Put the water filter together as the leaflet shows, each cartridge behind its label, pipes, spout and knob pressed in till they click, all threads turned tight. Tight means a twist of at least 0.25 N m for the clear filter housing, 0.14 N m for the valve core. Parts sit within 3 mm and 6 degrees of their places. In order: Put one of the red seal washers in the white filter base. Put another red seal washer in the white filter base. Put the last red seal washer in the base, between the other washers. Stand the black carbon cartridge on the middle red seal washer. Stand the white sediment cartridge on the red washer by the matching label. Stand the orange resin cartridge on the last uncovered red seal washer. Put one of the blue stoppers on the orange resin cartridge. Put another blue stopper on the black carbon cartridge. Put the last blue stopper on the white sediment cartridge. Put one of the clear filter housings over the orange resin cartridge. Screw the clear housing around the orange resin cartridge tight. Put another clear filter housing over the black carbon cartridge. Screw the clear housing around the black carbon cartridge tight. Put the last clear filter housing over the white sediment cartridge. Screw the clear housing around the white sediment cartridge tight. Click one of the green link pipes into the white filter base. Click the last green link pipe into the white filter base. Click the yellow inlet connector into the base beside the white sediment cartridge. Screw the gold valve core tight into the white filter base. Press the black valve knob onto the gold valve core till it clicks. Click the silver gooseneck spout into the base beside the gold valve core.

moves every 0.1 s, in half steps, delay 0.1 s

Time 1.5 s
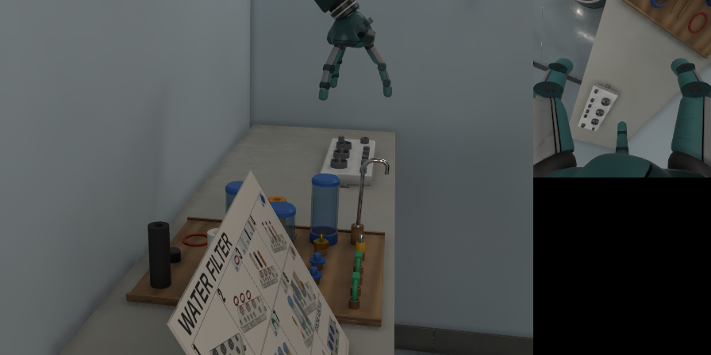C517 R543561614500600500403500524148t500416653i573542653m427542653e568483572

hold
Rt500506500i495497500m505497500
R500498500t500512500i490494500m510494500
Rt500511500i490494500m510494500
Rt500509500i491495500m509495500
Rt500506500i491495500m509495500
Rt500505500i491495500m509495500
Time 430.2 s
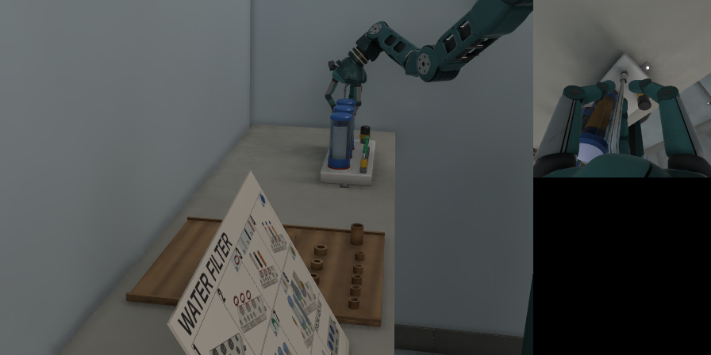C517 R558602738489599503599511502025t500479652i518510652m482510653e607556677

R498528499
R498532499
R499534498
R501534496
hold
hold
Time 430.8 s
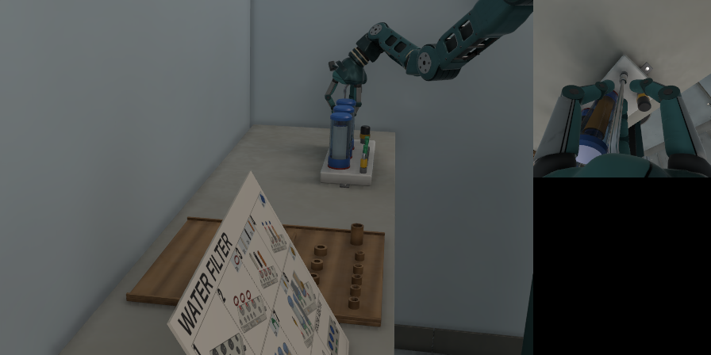C517 R558603738489599503599511502027t500478652i519511652m481511653e607556677

R501526498
R501518498
R499508498
R499500498
R501496496
R501496498
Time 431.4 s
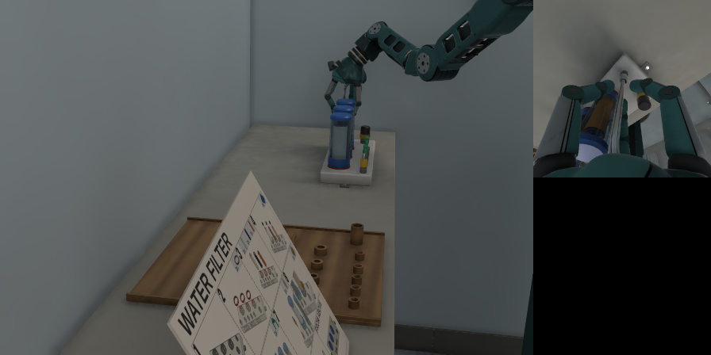C517 R558602738490599502599510502027t500478652i519511652m481511653e607556677

hold
hold
hold
R498500501502498501500
R497498503502496499500
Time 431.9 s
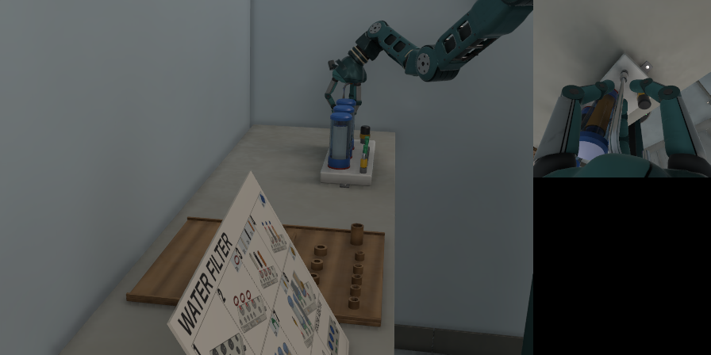C517 R558602738489599502599510502027t500478652i519511652m481511653e607556677

R497498503502494499500
hold
hold
hold
Rt500505500i496498500m505497500
hold
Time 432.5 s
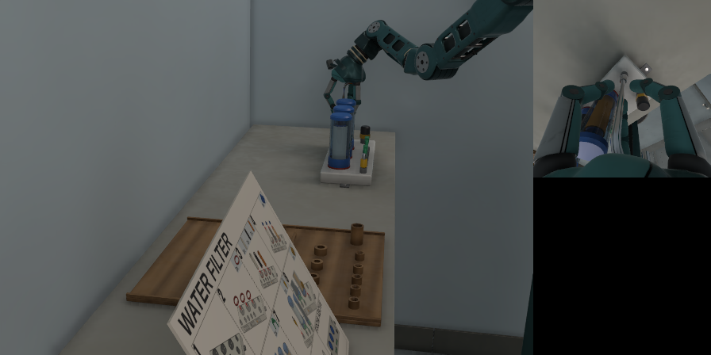C517 R557601739490599503599510505027t500478652i519511652m481511653e606555678

Rt500505500i496498500m505497500
Rt500505500i496498500m505497499
Rt500505500i496498500m505497499
Rt500505500i496498500m505497500
Rt500505500i496498500m504498500
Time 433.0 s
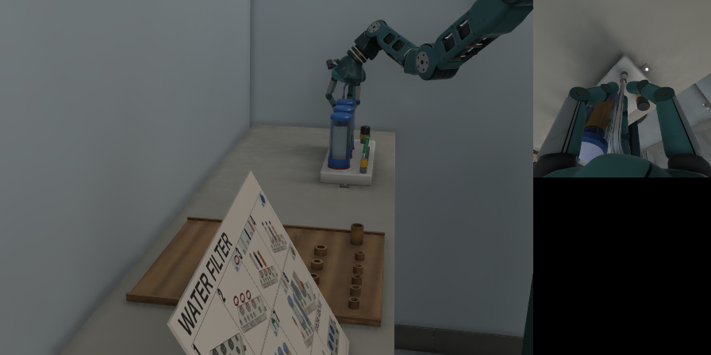C517 R557601739490599503599510505012t500486652i514508652m488507652e606555678

Rt500505500i496498500m504498500
Rt500499500i496497500m500500499
Rt500499499i495497500m500500499
Rt500510495i491495494m511494494
Rt500524487i476486481m527484481
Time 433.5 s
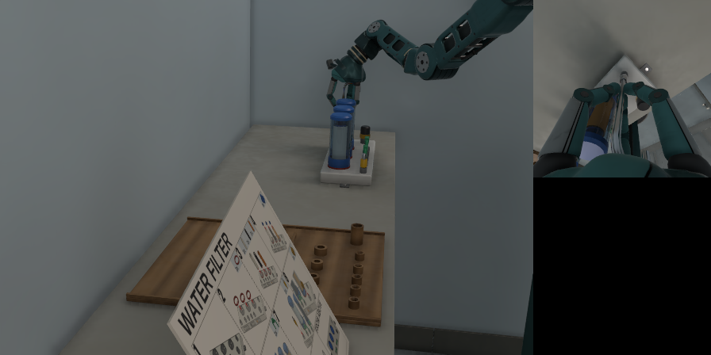C517 R557601739490599503599510505007t500488653i509505653m490506653e606555678

R498500499t500530481i469482471m534480471
Ri470482473
Rm532481472
Rm532481472
Rm532481472
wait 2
R500496500
R500492500
R500488500t500529479i468481470m533480469
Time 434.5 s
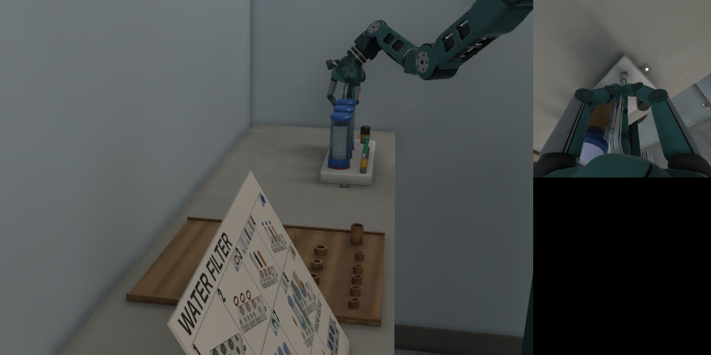C517 R557601739490599503599510505002t500491652i508504652m492505652e606555678

R500484500t500532476i465480465m536478464
R500478500t500535472i462478459m539476458
R500474500t500536471i461477457m540476456
R500468500i461477456m541476455
R504482495t500534473i463478460m539477458
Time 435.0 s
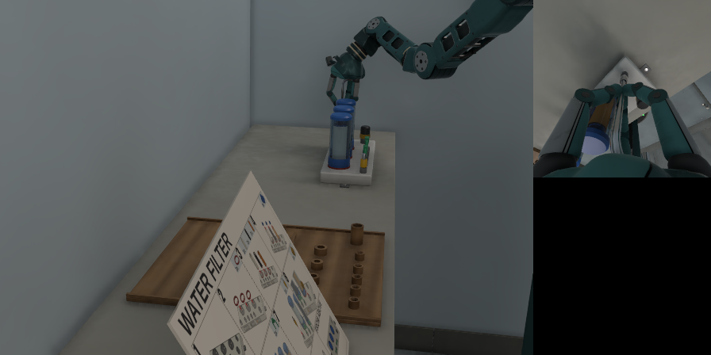C517 R557598739490599504599510505001t500491652i507504651m492504652e606554678

R501494496t500530479i467481469m535480468
R500496500t500527482i470483473m532481472
R499496502
hold
hold
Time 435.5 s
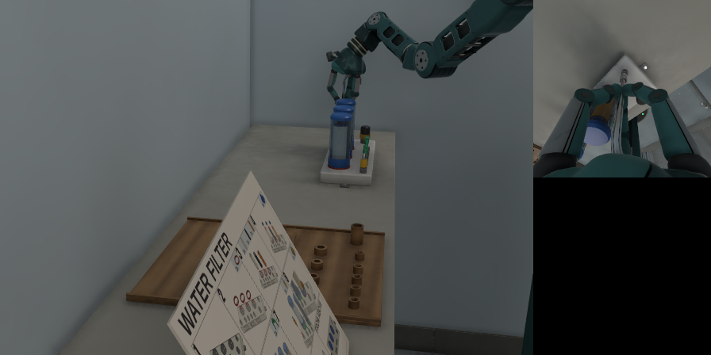C517 R557595739490599503599510505001t500491652i508504651m492504652e606554678

hold
hold
R500500500
Rt500525484i472484476m530483475
Rt500521488i477487482m525485481
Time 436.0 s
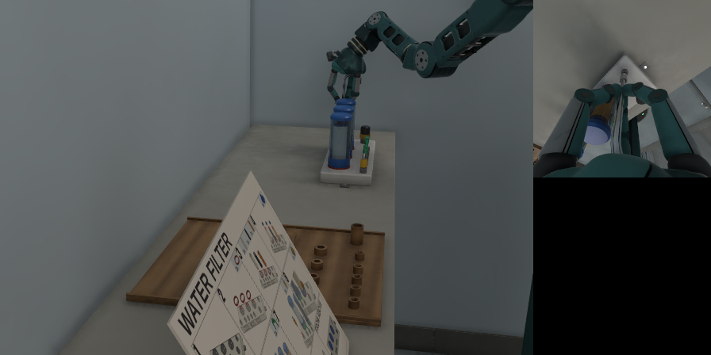C517 R557595739490599503599510505001t500491652i508504651m492504652e606554678

Rt500518490i480489486m522487485
Rt500516491i483490488m519489487
Rt500515492i485491490m517490489
Rt500514493i486492491m516491490
Rt500513494i487493492m515491491
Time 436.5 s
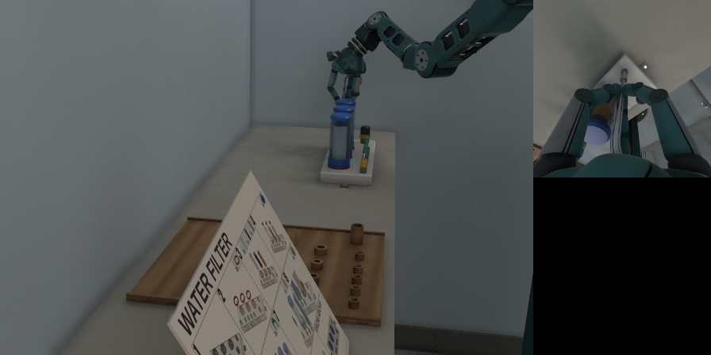C517 R557595739490599503599510505002t500490653i508505652m492505652e606554678

R500500500500498500500t500512494i488493492m514492491
R500500500496492499500i489493493
R498502501493486496500m513492492
R499506504493486496500t500511494
R499512502497490497500i489494493
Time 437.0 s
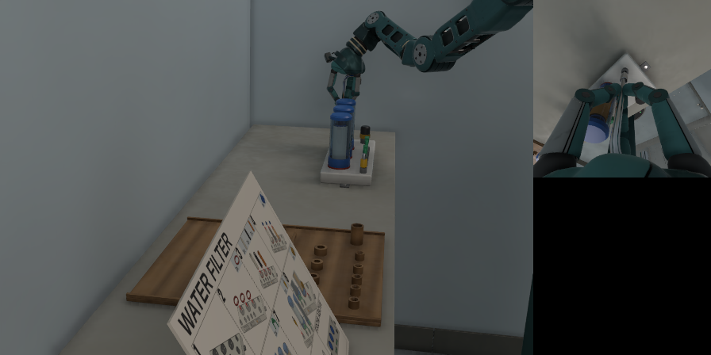C517 R557596739492600499599508511003t500490653i508505652m492505652e605550681

R500514500
R498514499
R500516500
R500516500
R500516500
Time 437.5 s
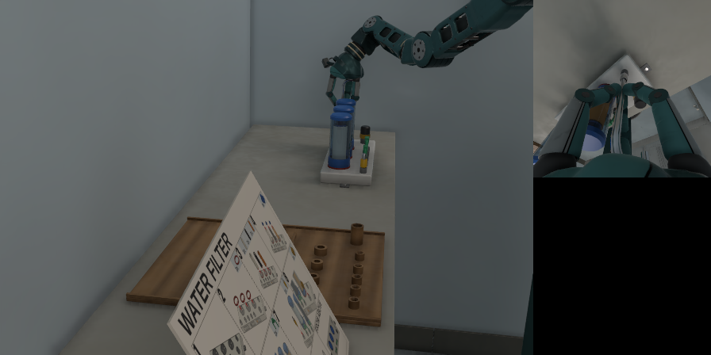C517 R557600739493600498599508514003t500490653i509505652m492505652e605548682

R500514500
R500510500
R501510498t500512494i488493493m514492491
Rt500513493i487492492m516491490
R500510500t500515492i485491490m517490488
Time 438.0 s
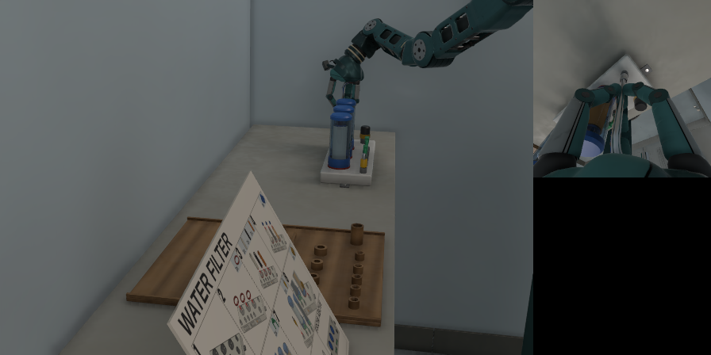C517 R557601739492600499599508514003t500490653i508505652m492505652e605548682

Rm517490489
hold
R499500502500500500500
hold
hold
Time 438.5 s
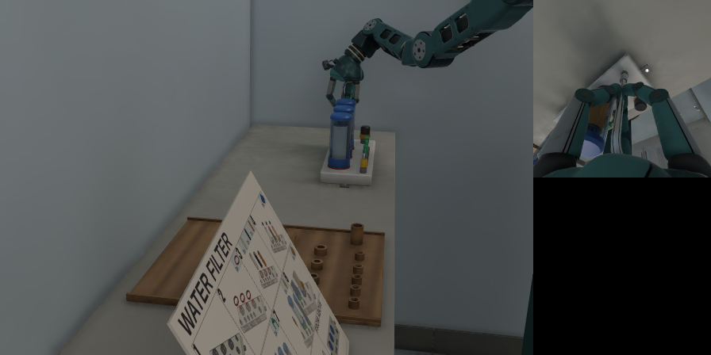C517 R557601739492600499599508514003t500490653i508505652m492505652e605548682

R500502500
hold
R500500500
hold
hold
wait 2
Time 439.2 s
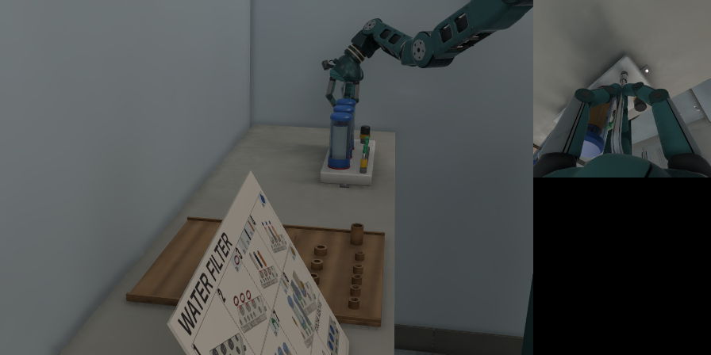C517 R557601739492600499599508514004t500489653i509505652m491505652e605548682

Rt500508496i492495495m510495494
Rt500501500i499499500m501499500
Rt500499500i501500500m499500500
Rt500499500i501501500m499501500
Rt500498499i502501499m499501499
Rt500498499i502501499m498501499
Rt500495499i504502500m496502500
Rt500497500
Ri502501501
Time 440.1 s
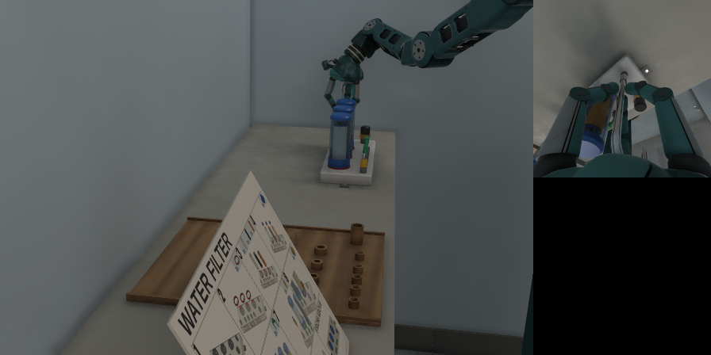C517 R557601739492600499599508514013t500485652i513507652m488507652e605548682

hold
R500504500t500495500i505503500m495503500
R501514498498500499500t500494500i505503500m494503500
R501520496
R501522496
R501528498
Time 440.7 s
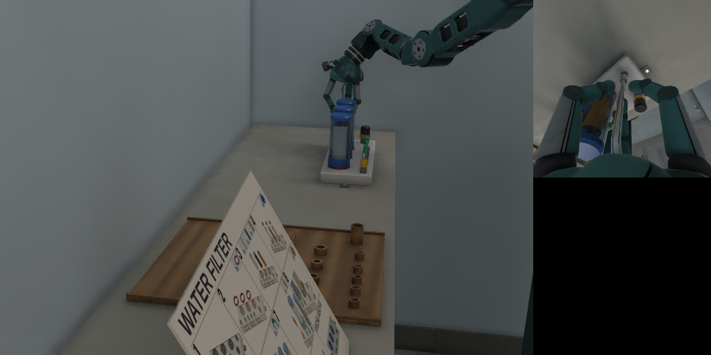C517 R557602739492600499599508514026t500478652i518510652m482511652e605548682

R499532498
R499534498
R499536498
hold
hold
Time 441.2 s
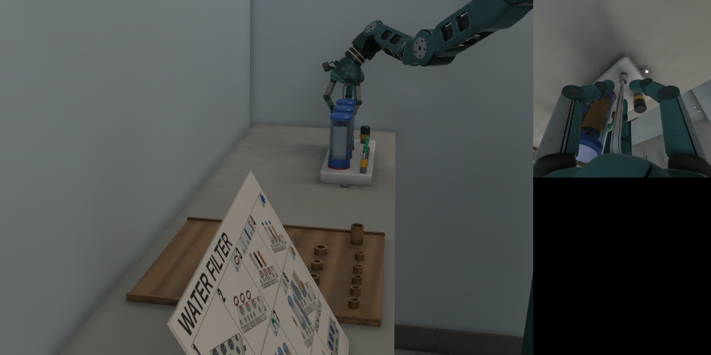C517 R557602739492600500599508514027t500478652i519511652m481511653e605547682

R499528496
R499518496
R499508498
R498500499
R498496499
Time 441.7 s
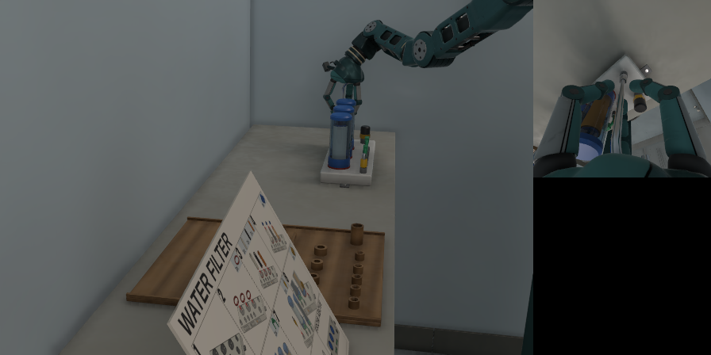C517 R557602739492600499599508514027t500478652i519511652m481511653e605548682

R498496499
hold
hold
R500498500
hold
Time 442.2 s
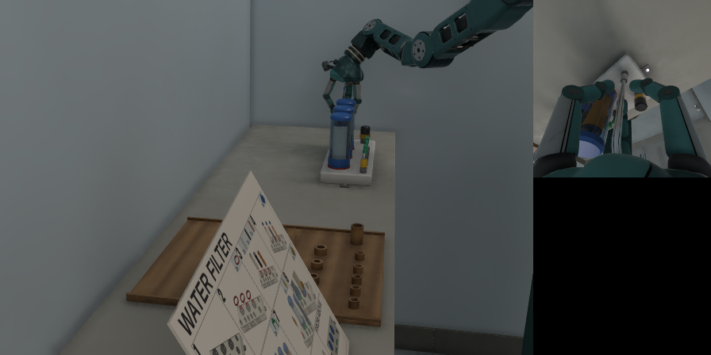C517 R557602739492600498599508514027t500478652i519511652m481511653e605548682

hold
hold
R501488498
R501472498
R500452500
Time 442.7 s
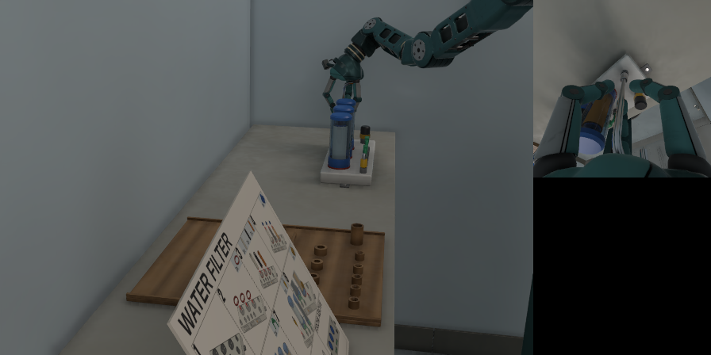C517 R557600739492600498599508514027t500478652i519511652m481511653e605548682

R500432500
R500408500
R501394496
R513400479505500504500
R525418459512500508500t500498500i502501500m498501500
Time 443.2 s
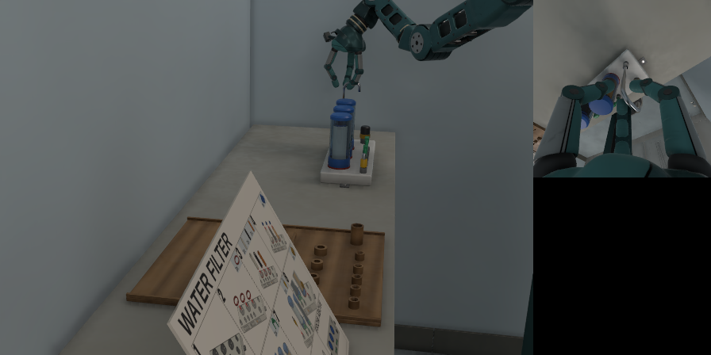C517 R557577738492600499599508514028t500478652i519511652m480511653e604544684

R537450440518500510500t500492500i507504500m494504500
R542474429521502513500t500487500i512507500m489506500
R545488422523502515500t500484500i515509500m486508500
R547488420522500517500t500486500i513507500m487507500
R548486423523498515500
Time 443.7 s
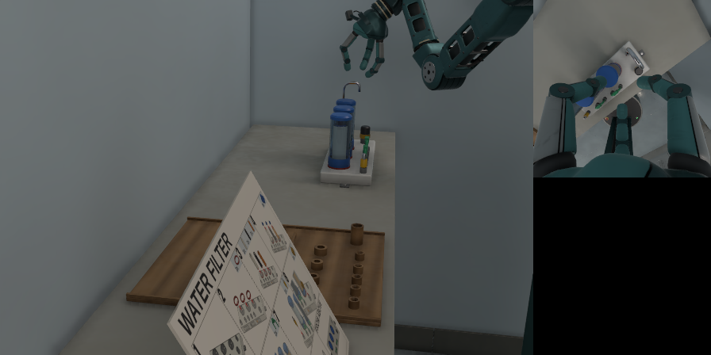C517 R567566722480596518597517516057t500463653i532518652m469518653e610561674

R541486435519498512500
R530490455513498506500
R518494474506498502500
R507498490502500501500
hold
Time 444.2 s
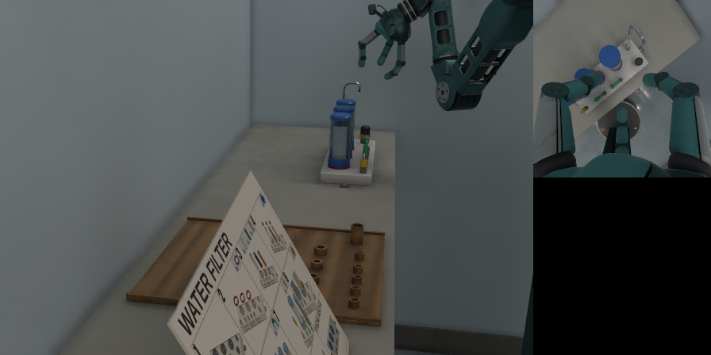C517 R575563709472591531595522520070t500457653i537522652m463522653e618571664

R500502500500500500500
hold
hold
hold
hold
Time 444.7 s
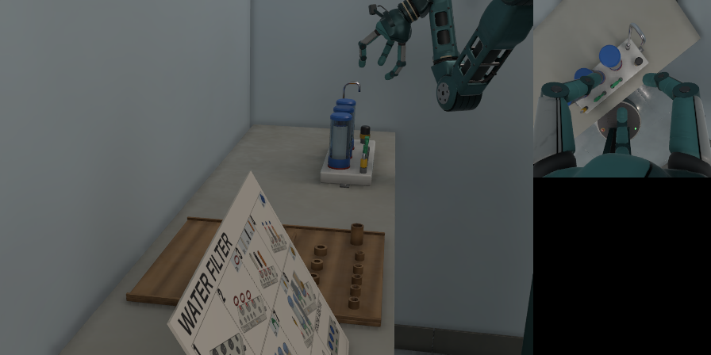C517 R575563709472591531595522520070t500457653i537522652m463522653e618572664

hold
hold
hold
hold
hold
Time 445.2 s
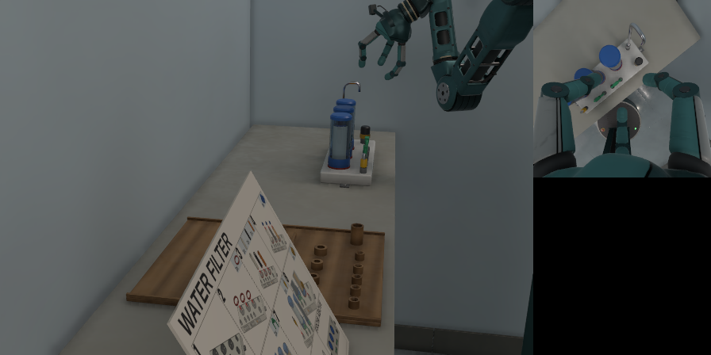C517 R575563709472591531596522520070t500457653i537522652m463522653e618572664

done
